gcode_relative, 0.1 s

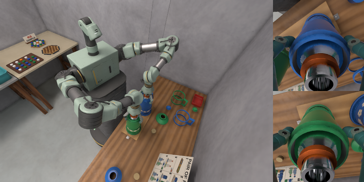R 402 1 213, 0 0 -100, 45 89 0, 98, tips 0 -57 147, 50 28 146, -50 28 146. L 352 193 214, 0 1 -100, -22 98 1, 98, tips 0 59 147, 48 -27 146, -49 -28 146. Base. Camera 683 -312 1025, -42 47 -78, 71 70 4

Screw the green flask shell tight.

T1 G91 G1 X0.0 Y0.0 Z0.0 A0.0 B0.0 C0.0 S83.2
T2 G91 G1 X-0.1 Y-0.2 Z0.8 A0.0 B0.0 C0.0 S83.2
T2 M100 (index) 1.1 -0.8 0.8
T2 M100 (middle) -0.4 0.0 1.1
